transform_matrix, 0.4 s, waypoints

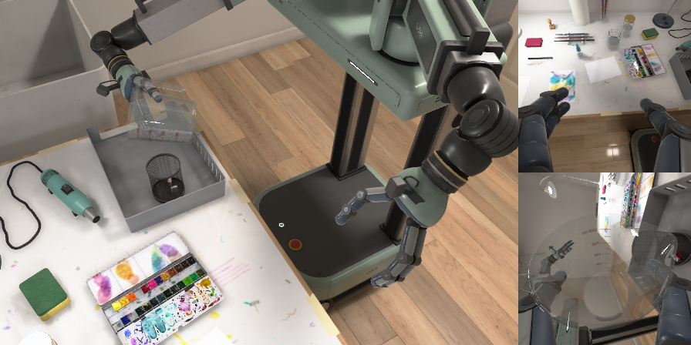R 580 -46 200, -13 96 -24, 16 -22 -96, 113, tips 0 -64 147, 12 68 147, -12 63 147. L 432 522 310, 64 -7 -77, -11 -99 0, 101, tips 0 60 146, 12 -59 147, -12 -58 147. Camera 758 783 902, -32 -59 -74, -88 48 0
right matrix: 0.979 0.159 -0.126 0.580 0.160 -0.223 0.962 -0.046 0.125 -0.962 -0.244 0.200; gripper: 0.113; thumb: 0.000 -0.064 0.147; index: 0.012 0.068 0.147; middle: -0.012 0.063 0.147
left matrix: 0.764 -0.111 0.635 0.432 -0.086 -0.994 -0.070 0.522 0.639 -0.001 -0.769 0.310; gripper: 0.101; thumb: 0.000 0.060 0.146; index: 0.012 -0.059 0.147; middle: -0.012 -0.058 0.147

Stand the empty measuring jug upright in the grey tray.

right matrix: 0.842 0.537 0.046 0.586 0.217 -0.416 0.883 -0.081 0.494 -0.734 -0.467 0.197; gripper: 0.098; thumb: 0.000 -0.052 0.149; index: 0.012 0.054 0.150; middle: -0.012 0.053 0.149
left matrix: 0.764 -0.111 0.636 0.432 -0.086 -0.994 -0.070 0.522 0.639 -0.001 -0.769 0.310; gripper: 0.102; middle: -0.012 -0.059 0.147
